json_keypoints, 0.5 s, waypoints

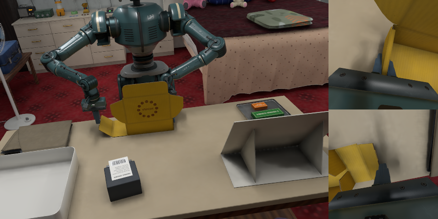R 426 -273 860, -1 -1 -100, -4 -100 1, 0. L 456 93 821, 51 -1 -86, -3 -100 0, 9. Base. Camera 1644 -45 1593, -86 8 -51, 13 99 -8
{"right": {"points": [426.6, -272.4, 979.6, 426.2, -263.0, 859.6, 425.4, -283.0, 859.7]}, "left": {"points": [394.2, 94.5, 924.3, 455.1, 78.5, 821.2, 456.0, 107.4, 821.3]}, "base": [0.0, 0.0, 0.000]}

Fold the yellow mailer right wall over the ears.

{"right": {"points": [424.5, -317.7, 931.1, 425.5, -281.7, 816.2, 424.7, -301.4, 811.8]}, "left": {"points": [393.0, 94.9, 911.5, 456.9, 84.0, 810.0, 457.4, 104.0, 810.1]}, "base": [0.0, 0.1, 0.000]}
